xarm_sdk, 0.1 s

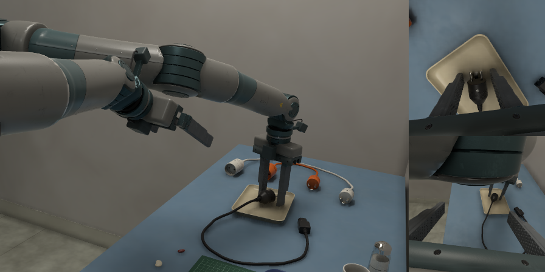R 513 301 1052, 16 83 -53, 98 -19 0, 128. L 680 585 818, 0 0 -100, 90 -44 0, 54. Camera 857 -525 1330, -31 90 -30, 93 35 7
right.set_servo_cartesian([513.2, 301.3, 1051.9, -179.5, -58.1, 78.4])
right.set_gripper_position(850)
left.set_servo_cartesian([679.6, 584.5, 818.5, 179.8, -0.1, 63.7])
left.set_gripper_position(356)

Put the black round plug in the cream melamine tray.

right.set_servo_cartesian([513.3, 301.2, 1051.9, -179.4, -58.1, 78.3])
left.set_servo_cartesian([679.6, 584.1, 818.1, 179.7, -0.3, 63.7])
left.set_gripper_position(399)
